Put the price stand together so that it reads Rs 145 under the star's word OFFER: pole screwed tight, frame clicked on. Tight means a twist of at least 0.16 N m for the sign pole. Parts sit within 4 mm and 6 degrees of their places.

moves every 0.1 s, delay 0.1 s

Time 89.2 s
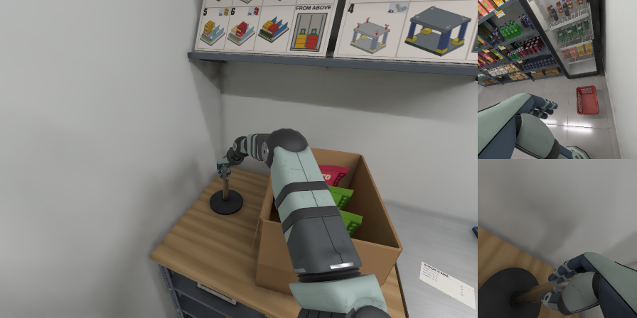C533 R482630417500600500433500574017t513526605i518554606m504558605r489550603e520554338 L389531167470593521471470591081t513510603i518411604m503411605r489410602e444513217 E453533

Rt504534482i498479491m500488496
Rr500499500
R501498500501501500500t504532483m501487495
R502498501501505500500
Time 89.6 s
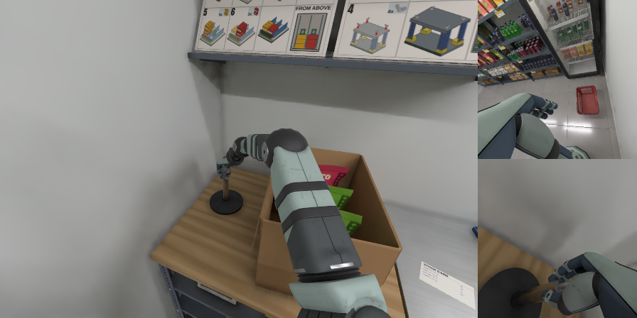C533 R481630417500600500433500574015t513528604i516553605m503558605r489550603e520553338 L389531167470593521471470591081t513510603i518411604m503411605r489410602e444513217 E453533

R502498501500510500500
R502498501500512500500
R502498501501512500500
R503498502501509500500t504532483r501496498
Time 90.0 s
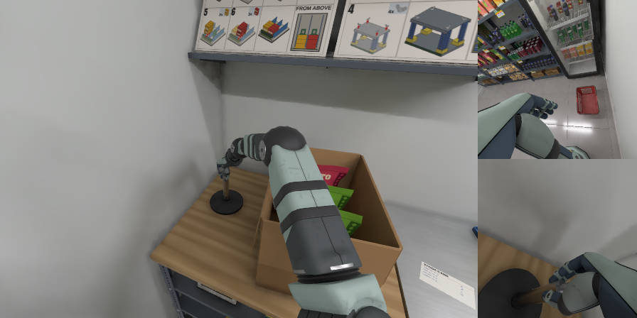C533 R481630417500600500443500582014t512528604i516552605m504558605r489550603e518551337 L389531167471593521471470591081t513510603i518411604m503411605r489410602e444513217 E453533

R504499502500507500500
R506499500500505499500t499518489i501485493r501494498
R507498499500505499500m500490497
R507498499500505500500i502484493
